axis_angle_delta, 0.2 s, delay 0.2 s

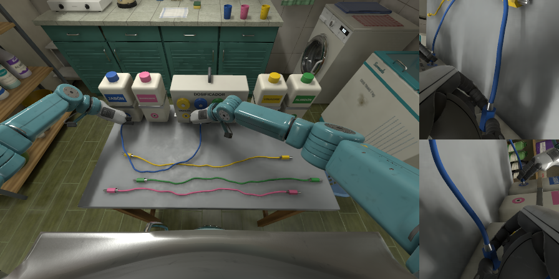R 580 38 39, 56 -1 -83, 1 100 0, 1, tips 18 35 106, 18 57 108, 6 45 63. L 583 372 40, 56 4 -83, 23 95 21, 2, tips 19 -35 106, 19 -58 108, 6 -45 63. Base. Head 0 56. Camera 115 1 579, 56 0 -83, 0 -100 0

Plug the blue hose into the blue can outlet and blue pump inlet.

right position: 1.0 -0.4 0.2; rotation: 0.79 -0.53 0.30 0.5; gripper: 0.0; thumb: 0.5 2.4 -1.6; index: 0.6 -2.3 -1.8; middle: 0.0 0.0 0.0
left position: 1.0 -0.1 0.1; rotation: -0.01 0.13 -0.99 0.8; gripper: 0.0; thumb: 0.3 -2.3 -1.6; index: 0.5 2.3 -1.7; middle: 0.0 0.1 0.0
base: 0.0 0.0 0.0
